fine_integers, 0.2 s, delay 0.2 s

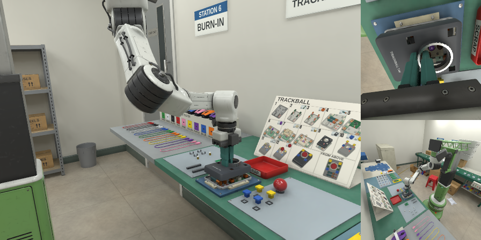R 582 -216 76, 0 0 -100, 100 1 0, 9. Base. Camera 15 -918 440, 47 86 -22, 87 -49 -5
58160,-21616,7609,22074,22344,2,894,0,0,0

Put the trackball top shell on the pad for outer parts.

58092,-24905,10605,22076,22341,25,0,9,3,-2
